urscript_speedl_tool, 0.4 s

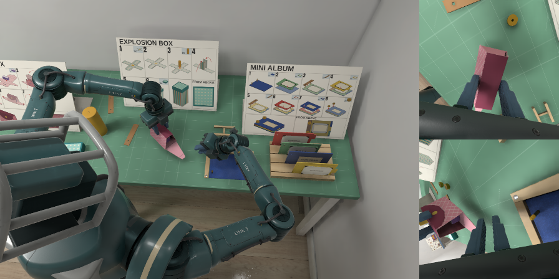R -68 1003 572, -67 69 29, 63 73 -27, 13. L -214 942 633, -1 100 0, 73 1 68, 35. Base. Camera 1056, -2 85 52, 100 3 0

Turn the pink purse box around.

speedl(in_tool([-0.002, -0.001, 0.002, 0.00, 0.01, 0.02]), a=5) # right
rq_move(224) # right
speedl(in_tool([0.000, 0.000, 0.001, -0.02, 0.02, -0.92]), a=5) # left
rq_move(179) # left
set_base([0.000, 0.000, 0.000])
